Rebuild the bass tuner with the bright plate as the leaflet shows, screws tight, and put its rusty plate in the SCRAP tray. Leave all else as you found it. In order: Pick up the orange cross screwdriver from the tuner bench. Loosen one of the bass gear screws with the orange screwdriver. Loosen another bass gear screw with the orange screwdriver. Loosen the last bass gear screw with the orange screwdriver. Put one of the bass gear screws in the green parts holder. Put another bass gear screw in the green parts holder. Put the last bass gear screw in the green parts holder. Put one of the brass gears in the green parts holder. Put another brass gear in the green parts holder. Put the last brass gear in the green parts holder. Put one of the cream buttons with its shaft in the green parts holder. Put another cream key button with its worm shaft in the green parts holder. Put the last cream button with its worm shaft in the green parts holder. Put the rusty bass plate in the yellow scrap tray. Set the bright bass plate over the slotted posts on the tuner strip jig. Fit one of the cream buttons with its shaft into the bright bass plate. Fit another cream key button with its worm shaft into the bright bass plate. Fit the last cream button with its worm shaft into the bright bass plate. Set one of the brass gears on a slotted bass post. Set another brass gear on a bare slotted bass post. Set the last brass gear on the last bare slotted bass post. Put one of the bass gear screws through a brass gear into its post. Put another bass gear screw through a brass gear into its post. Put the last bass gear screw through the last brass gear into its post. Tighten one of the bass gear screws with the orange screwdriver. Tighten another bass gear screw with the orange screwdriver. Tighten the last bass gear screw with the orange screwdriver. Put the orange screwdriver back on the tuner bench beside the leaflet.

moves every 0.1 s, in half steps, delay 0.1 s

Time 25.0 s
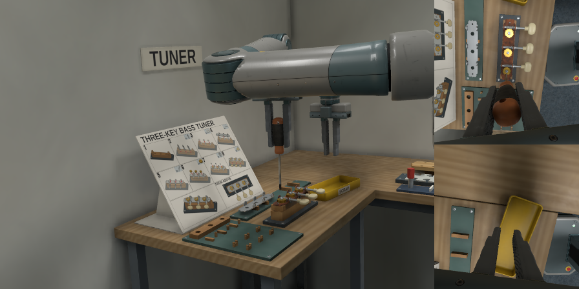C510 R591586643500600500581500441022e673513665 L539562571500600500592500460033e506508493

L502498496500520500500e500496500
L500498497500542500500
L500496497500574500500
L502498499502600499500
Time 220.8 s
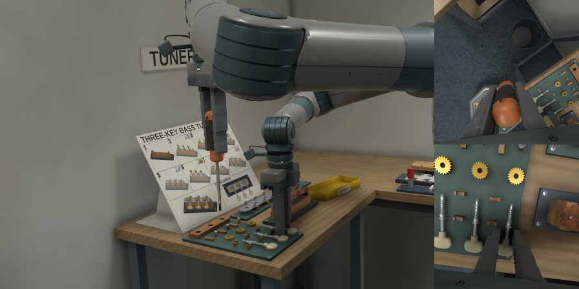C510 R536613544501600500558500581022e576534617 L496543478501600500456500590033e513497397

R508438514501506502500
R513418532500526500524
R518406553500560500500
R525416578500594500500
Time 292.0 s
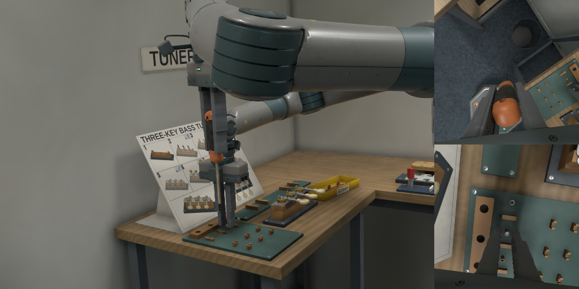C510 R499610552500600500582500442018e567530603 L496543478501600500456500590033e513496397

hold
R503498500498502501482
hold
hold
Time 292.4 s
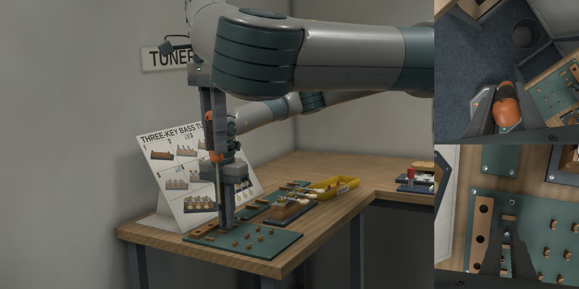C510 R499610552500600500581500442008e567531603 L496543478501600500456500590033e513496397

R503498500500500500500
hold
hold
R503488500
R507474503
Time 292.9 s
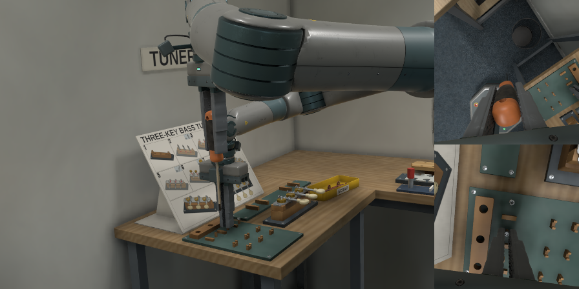C510 R499610552500600500581500442008e567531603 L496543478501600500456500590033e513496397

R517454510
R535440522
R563430541
R593426557
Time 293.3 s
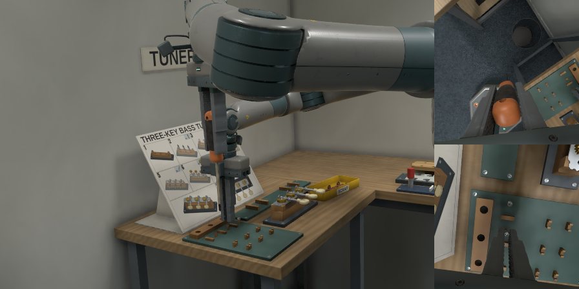C510 R501605553500600500581500442008e568528607 L496544478501600500456500590033e513496397

R615432571
R629442581
R637462585
R638474587
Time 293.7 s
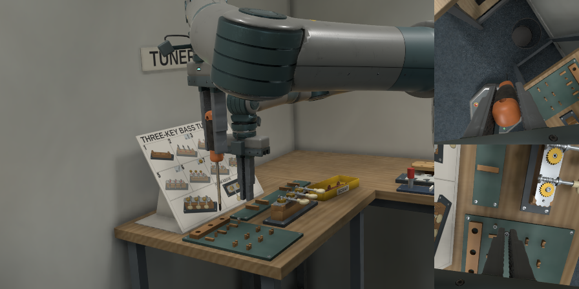C510 R517594563499600500581501442008e578522624 L497543478501600500456500590033e513496397

R635484582
R623488575
R601492561e583492567
R576494547e562490547
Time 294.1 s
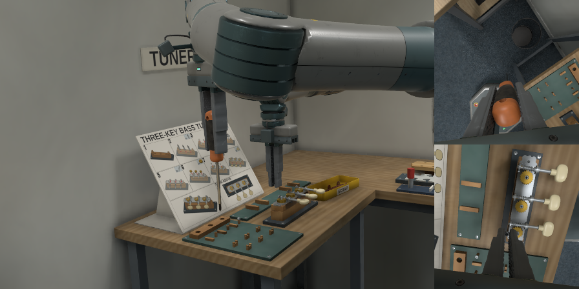C510 R538591577499600500581501442008e594521641 L497543478501600500456500590033e513497397

R545496527
R524498513
hold
hold
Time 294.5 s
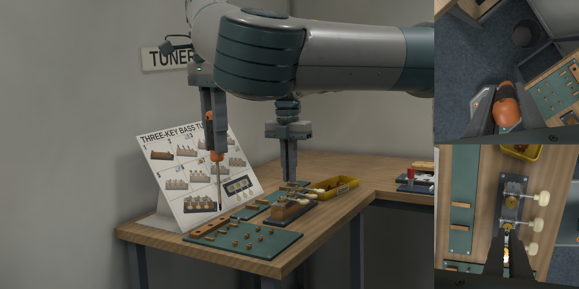C510 R547590583500600500581500442008e602519647 L497543478501600500456500590033e513497397

hold
hold
R502514499
R499528496
R500538493
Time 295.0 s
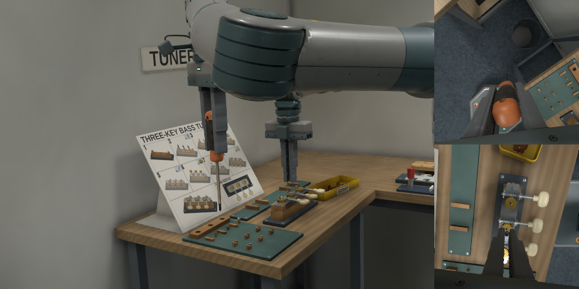C510 R547591583500600500581500442008e602519647 L497543478501600500456500590033e513497397

R498538494
R499528496
R502518496
R502508499
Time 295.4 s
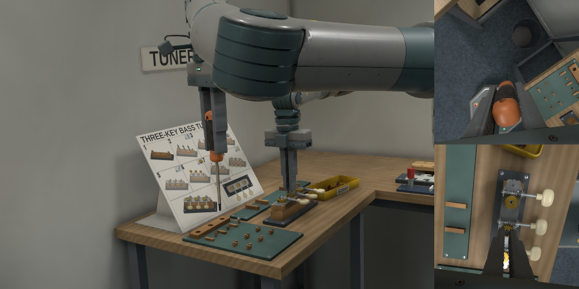C510 R547597582500600500581500442008e602523646 L496543478501600500456500590033e513497397

R503506500
R503506500
R503506500
hold
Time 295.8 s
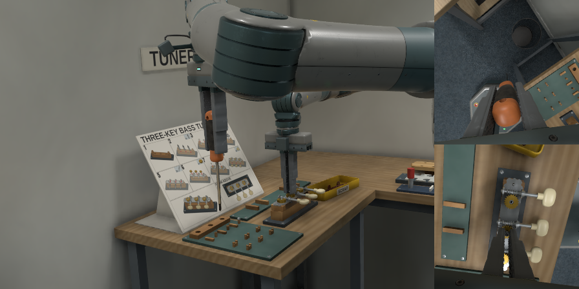C510 R547598581500600500581500442008e602524646 L496543478501600500456500590033e513497397

hold
hold
R503500500500500500510
hold
hold
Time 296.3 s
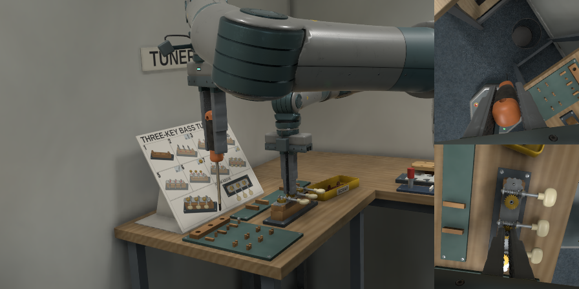C510 R546599581500600500581500442012e602525646 L496543478501600500456500590033e513497397

hold
R503492500
R503482500
R489472495
R468468486
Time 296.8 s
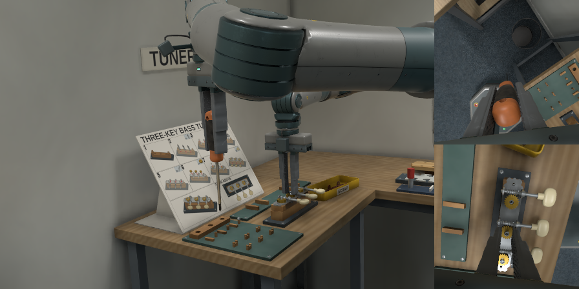C510 R547598581500600500581500442018e602524646 L496543478501600500456500590033e513497397

R435472470
R402484454
R377496442
R362506435
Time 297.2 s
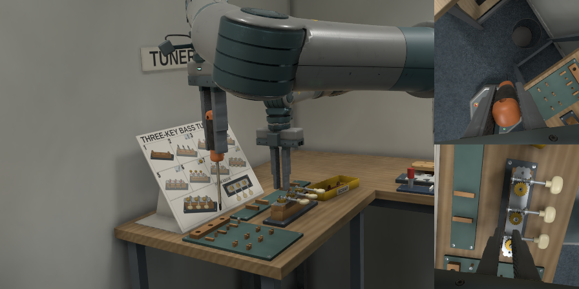C510 R538594578500600500581500442018e594522641 L497543478501600500456500590033e513497397

R363520437
R374536442
R402548454
R436554471
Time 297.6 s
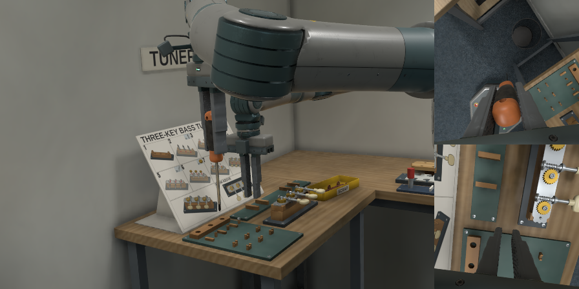C510 R516597567501600500581499442018e578524625 L496544478501600500456500590033e513497397

R468544486
R488528496
hold
hold
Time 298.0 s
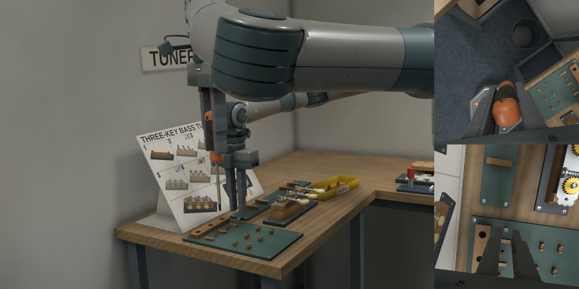C510 R507604564501600500581499442018e573527617 L496543478501600500456500590033e513497397

hold
hold
R503512500
R504524502
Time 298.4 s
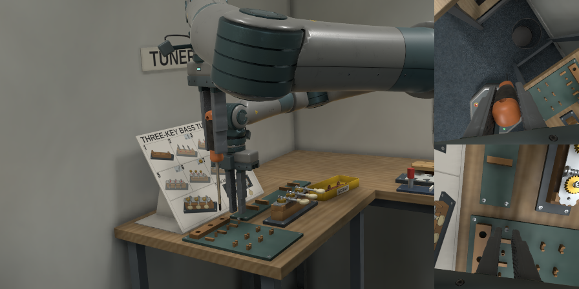C510 R507605563500600500581500442018e573528616 L496543478501600500456500590033e513497397

R504530502
R504524502
R503516500
hold
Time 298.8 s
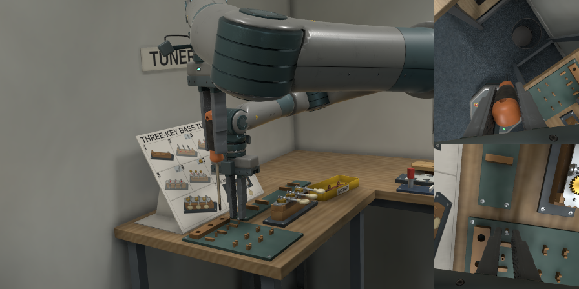C510 R507609564500600500581500442018e574530616 L496543478501600500456500590033e513497397

R503504500
hold
R503500500501500502482
hold
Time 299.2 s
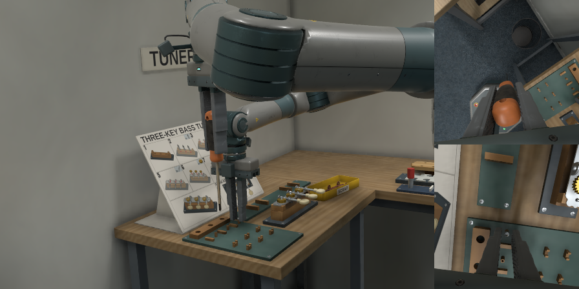C510 R507610564500600500581500442018e574531616 L496543478501600500456500590033e513497397

hold
hold
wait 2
R503486500
R507474503
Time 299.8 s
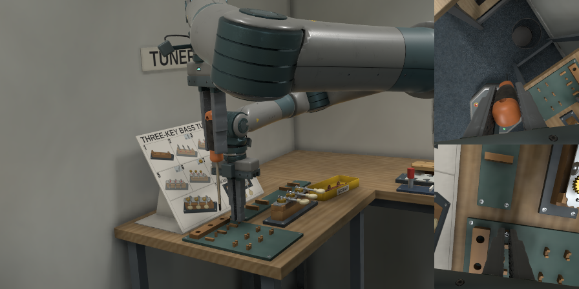C510 R507610564500600501581501442008e574531616 L496543478501600500456500590033e513497397

R517454510
R534438520
R561422538
R587418554499500498500
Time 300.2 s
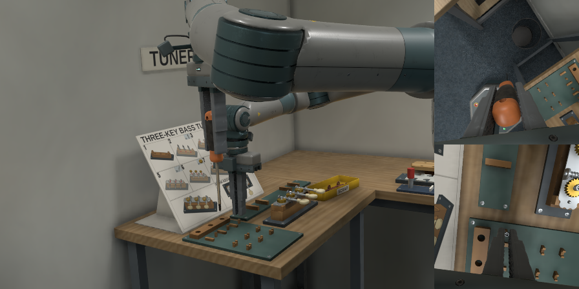C510 R509605565499600501581501442008e575528619 L496544478501600500456500590033e513497397

R612430570
R629448581
R640468585e609480604
R641480587e619484600
